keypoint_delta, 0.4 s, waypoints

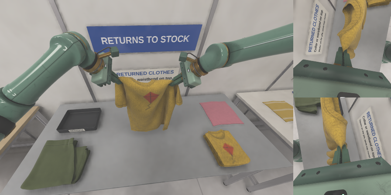R 121 295 428, -55 75 36, -6 -47 88, 4. L -123 271 409, 39 80 45, 6 47 -88, 2. Base. Head -4 42. Camera 821, 0 67 74, 100 0 0

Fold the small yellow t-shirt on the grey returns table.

R494502499514498527515500518 L503503501489494523489495513 E500500
